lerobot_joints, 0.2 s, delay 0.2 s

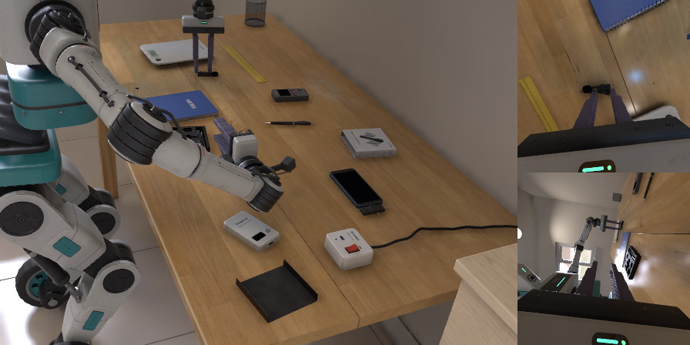R joints 59 75 -96 81 1 84 -37, 373 -267 134, 0 100 0, 0 0 -100, 31. L joints 95 48 -116 76 -71 68 -81, 525 315 18, -4 -15 -99, -97 23 0, 31. Torso joints 283. Base. Camera -45 -1381 817, 35 75 -55, 92 -38 7
{"right_j1.pos": 59.4, "right_j2.pos": 75.4, "right_j3.pos": -96.2, "right_j4.pos": 81.5, "right_j5.pos": 1.3, "right_j6.pos": 83.9, "right_j7.pos": -36.7, "right_grip.pos": 24, "left_j1.pos": 94.8, "left_j2.pos": 47.6, "left_j3.pos": -115.9, "left_j4.pos": 75.6, "left_j5.pos": -71.3, "left_j6.pos": 67.7, "left_j7.pos": -81.5, "left_grip.pos": 24, "t1.pos": 282.6, "forward.pos": 0.0, "left.pos": 0.0, "turn_left.pos": 0.0}

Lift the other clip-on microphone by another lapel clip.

{"right_j1.pos": 59.4, "right_j2.pos": 75.4, "right_j3.pos": -96.2, "right_j4.pos": 81.5, "right_j5.pos": 1.3, "right_j6.pos": 83.9, "right_j7.pos": -36.6, "right_grip.pos": 24, "left_j1.pos": 94.7, "left_j2.pos": 47.6, "left_j3.pos": -115.9, "left_j4.pos": 75.5, "left_j5.pos": -71.3, "left_j6.pos": 67.7, "left_j7.pos": -81.5, "left_grip.pos": 0, "t1.pos": 282.5, "forward.pos": -0.1, "left.pos": 0.0, "turn_left.pos": 0.0}
